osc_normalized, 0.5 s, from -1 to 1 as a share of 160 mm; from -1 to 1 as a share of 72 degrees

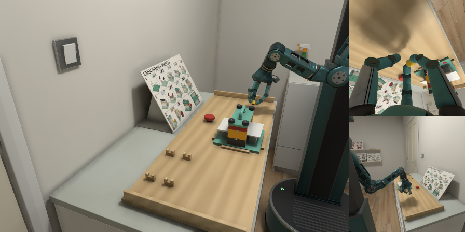R 133 -417 95, 26 -20 -94, 94 28 20, 22, tips 0 -24 152, 15 8 156, -15 9 156. Base. Camera 1312 -329 528, -83 -36 -42, -39 92 -1

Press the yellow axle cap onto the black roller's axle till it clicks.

[0.398, -0.057, 0.040, 0.031, -0.276, -0.041, 0.90, 0.000, 0.000, 0.000, 0.000, 0.000, 0.000, 0.000, 0.000, 0.000, 0.000, 0.000, 0.000]
